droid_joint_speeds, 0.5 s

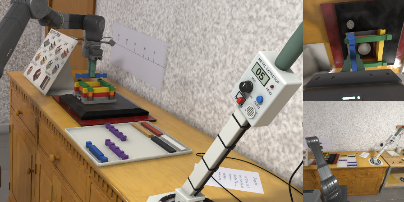R joints -38 56 39 0 86 37, 640 368 144, -1 0 -100, 2 -100 0, 15. Torso joints 443. Base. Camera -39 -1327 559, 49 83 -27, 87 -48 10

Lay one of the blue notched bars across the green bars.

[0.00, 0.02, 0.04, 0.00, -0.06, 0.00, 0.92, 0.000, 0.000, 0.000, 0.000]
